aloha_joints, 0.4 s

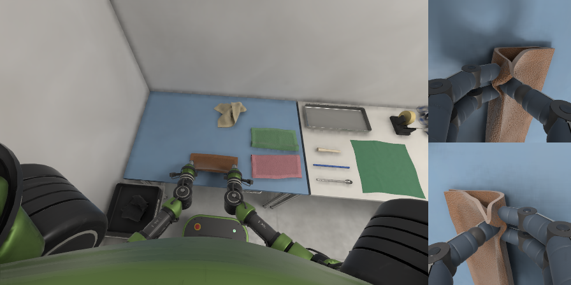R joints -49 -21 93 -76 -48 -85, 389 -58 841, 47 0 -88, -88 3 -47, 0, tips 0 -8 143, 12 7 144, -12 7 145. L joints -29 -28 98 -81 -30 -85, 388 147 841, 47 1 -88, 88 5 47, 0, tips 0 9 143, 12 -7 145, -12 -6 146. Torso joints 767. Base. Head 6 63. Camera 93 7 1753, 45 5 -89, 10 -99 0
[-0.513, -0.494, 1.704, -1.422, -0.517, -1.492, 0.00, 0.000, 0.009, 0.143, 0.012, -0.007, 0.145, -0.012, -0.006, 0.146, -0.862, -0.361, 1.625, -1.323, -0.832, -1.485, 0.00, 0.000, -0.008, 0.143, 0.012, 0.007, 0.144, -0.012, 0.007, 0.145, 0.767, 0.000, 0.000, 0.000, 0.101, 1.100]

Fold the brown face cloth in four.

[-0.567, -0.511, 1.668, -1.568, -0.568, -1.318, 0.00, 0.000, -0.018, 0.127, 0.012, 0.013, 0.134, -0.012, 0.017, 0.133, -0.916, -0.371, 1.588, -1.401, -0.875, -1.376, 0.00, 0.000, 0.019, 0.127, 0.012, -0.013, 0.134, -0.012, -0.015, 0.134, 0.767, 0.000, 0.000, 0.000, 0.103, 1.100]
